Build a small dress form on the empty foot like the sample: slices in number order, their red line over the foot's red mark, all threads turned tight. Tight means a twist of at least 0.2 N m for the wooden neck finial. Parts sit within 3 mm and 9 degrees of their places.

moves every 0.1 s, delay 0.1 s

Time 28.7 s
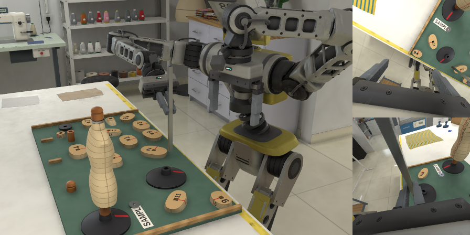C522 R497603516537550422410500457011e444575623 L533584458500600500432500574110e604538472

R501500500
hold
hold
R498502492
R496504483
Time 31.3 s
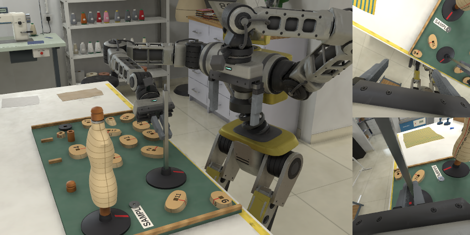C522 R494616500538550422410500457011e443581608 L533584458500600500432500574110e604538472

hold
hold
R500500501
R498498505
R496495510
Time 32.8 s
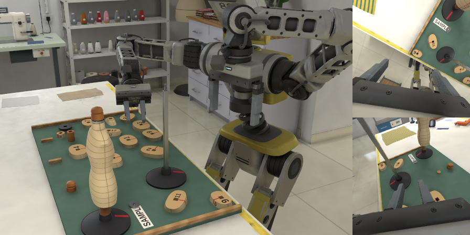C522 R467616528513554417401500485036e451582645 L533584458500600500432500574110e604538472

R457512527504517500500
R456512526503517500500
R456513526503518500500
R456513526503518499503
R457512526503518499500
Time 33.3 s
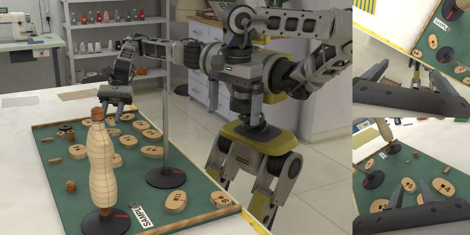C522 R446622542488559420401500515038e459584658 L533584458500600500432500574110e604538472

R456512526504518499500
R456512526503518499500
R457512525503517499500
R459512525503517499500
R462511524503516499500
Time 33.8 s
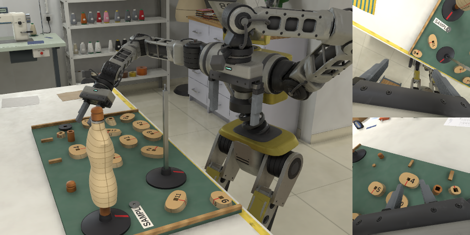C522 R419629557462564433413500550041e462585661 L533584458500600500432500574110e604538472

R471508518502512499500
R482505512501508499500
R492502506
hold
R500500500
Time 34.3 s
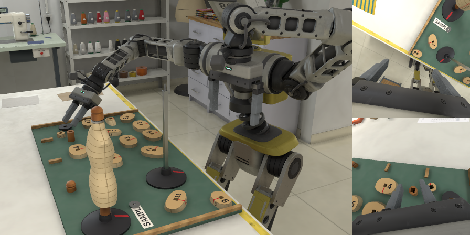C522 R406633565451567444424500565041e461585661 L533584458500600500432500574110e604538472

hold
R500501500
R500507499500502500500
R500514498500503500500
R500520498500503500500
R500522499
R500518500500501500500
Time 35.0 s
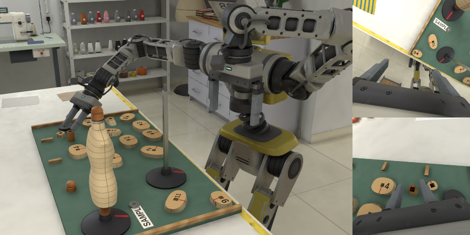C522 R406639565449567446427500568041e460586659 L533584458500600500432500574110e604538472

R500512500
R500506500
R500502500
hold
hold
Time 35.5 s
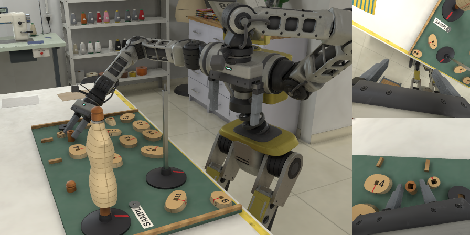C522 R406644564449567446427500569041e459587658 L533584458500600500432500574110e604538472

R500500500500500500460
hold
hold
hold
R501498499
R503493498500498500500
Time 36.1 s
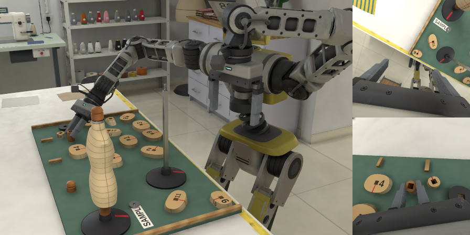C522 R406644564449567446427500569024e459587658 L533584458500600500432500574110e604538472

R507486495500495500500
R513477490500491500500
R519470485500487500500
R524467482500484500500
R527467480500482500500
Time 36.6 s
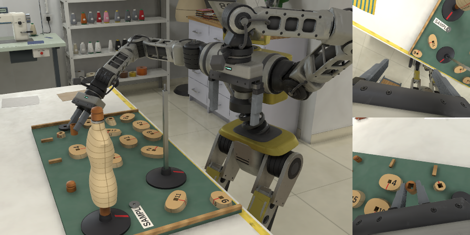C522 R411635560456567440419500559024e460585660 L533584458500600500432500574110e604538472

R529468479500482500500
R530469478500482500500
R530470478500481500500
R530470477500481500500
R531471477500482499500
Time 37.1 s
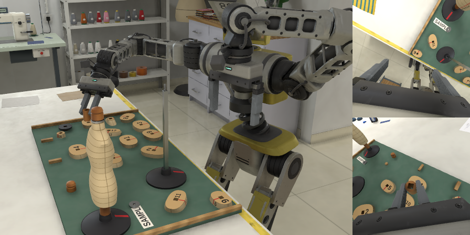C522 R427617549479567429404499528024e458584658 L534584458500600500432500574110e604538472

R532472477500482499500e489493483
R531473477500482500500e488491481
R531472477500482500500
R532473477500482500500
R532473477499482500500
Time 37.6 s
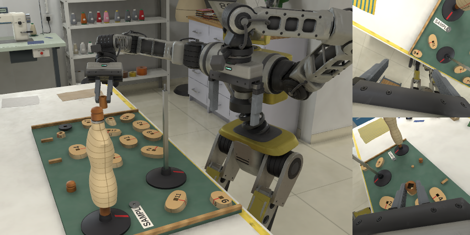C522 R445602537504567426400500494024e452580647 L534584458500600500432500574110e604538472

R532473478499482500500
R532473478500482499500
R532473477500482499500
R532473477500482500500e492486462
R531472477500482500500e495483462
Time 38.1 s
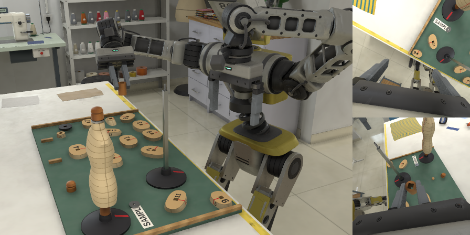C522 R463587525530567432408500460024e446575630 L533584458500600500432500574110e604538472

R531473478500483500500
R530474479500483500500
R528475481499484500500
R521481485499488500500
R513488491500493500500
